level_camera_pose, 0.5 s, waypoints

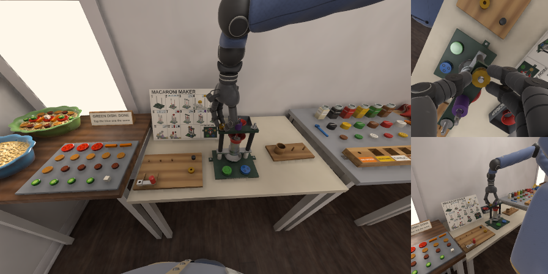R 74 347 466, 0 100 1, -53 -1 85, 22, tips 0 -24 176, 15 21 178, -15 21 178. Head 8 42. Camera 587, 0 67 74, 100 0 0
R518587366500600501447499585022t500500500i500500500m500500500 E500500

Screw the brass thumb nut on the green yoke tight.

R519586367500600501400500510029t500497500i500504500m500505500
